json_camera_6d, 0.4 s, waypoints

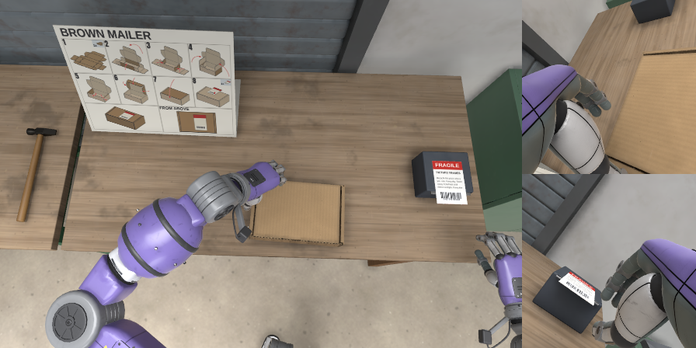R 511 169 806, -1 -40 92, -6 -91 -40, 26, tips 15 26 124, 21 68 125, 4 68 125, -13 68 122. L 6 45 805, 0 30 95, -77 61 -19, 80, tips 15 1 124, 21 -95 125, 4 -95 125, -12 -95 122. Base. Camera 1784, 0 -30 -95
{"right": {"position": [0.511, 0.169, 0.806], "rotation": [-0.998, 0.056, 0.017, -0.058, -0.913, -0.403], "gripper": 0.026, "thumb": [0.015, 0.026, 0.124], "index": [0.021, 0.068, 0.125], "middle": [0.004, 0.068, 0.125], "ring": [-0.013, 0.068, 0.122]}, "left": {"position": [0.006, 0.045, 0.805], "rotation": [0.643, 0.730, -0.231, -0.766, 0.614, -0.190], "gripper": 0.080, "thumb": [0.015, 0.001, 0.124], "index": [0.021, -0.095, 0.125], "middle": [0.004, -0.095, 0.125], "ring": [-0.012, -0.095, 0.122]}, "base": [0.000, 0.000, 0.000]}

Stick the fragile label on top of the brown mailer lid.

{"right": {"position": [0.480, 0.101, 0.864], "rotation": [-1.000, -0.031, 0.005, 0.016, -0.633, -0.774], "gripper": 0.026, "thumb": [0.015, 0.026, 0.124], "index": [0.021, 0.068, 0.125], "middle": [0.004, 0.068, 0.125], "ring": [-0.013, 0.068, 0.122]}, "left": {"position": [0.006, 0.045, 0.805], "rotation": [0.643, 0.730, -0.232, -0.766, 0.614, -0.190], "gripper": 0.080, "thumb": [0.015, 0.001, 0.124], "index": [0.021, -0.095, 0.125], "middle": [0.004, -0.095, 0.125], "ring": [-0.012, -0.095, 0.122]}, "base": [0.000, 0.000, 0.000]}
